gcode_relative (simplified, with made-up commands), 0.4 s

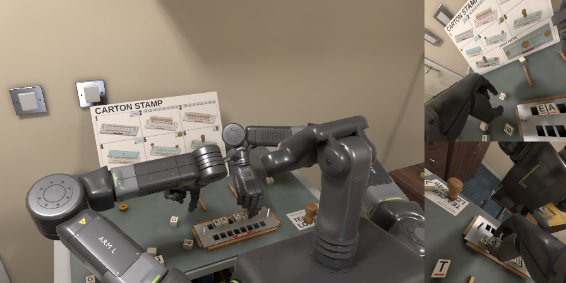R 421 -73 49, -5 0 -100, -100 0 5, 9, tips 15 31 124, 15 64 125, 7 45 62, -10 42 56, -22 42 51. L 443 121 110, 0 0 -100, -95 -32 0, 16, tips 15 -25 124, 16 -69 126, 6 -43 74, -10 -40 66, -21 -39 60. Base. Camera -206 332 723, 78 -34 -52, -38 -92 4

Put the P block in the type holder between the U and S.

T1 G91 G1 X0.2 Y-0.3 Z-5.0 A0.0 B0.0 C0.0 S0.0
T2 G91 G1 X0.0 Y0.0 Z0.0 A0.0 B0.0 C0.0 S15.7
